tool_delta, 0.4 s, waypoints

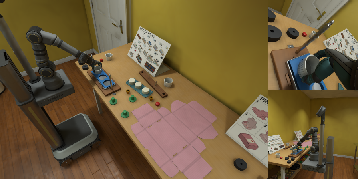R -318 834 1079, 4 100 -1, 53 -2 85, 60, tips 13 4 104, 21 78 106, 5 77 105. Base. Camera 1780, 0 71 71, 100 0 0

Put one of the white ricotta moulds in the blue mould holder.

R500500502500500500499t500499500i500501500m500501500 B500500500
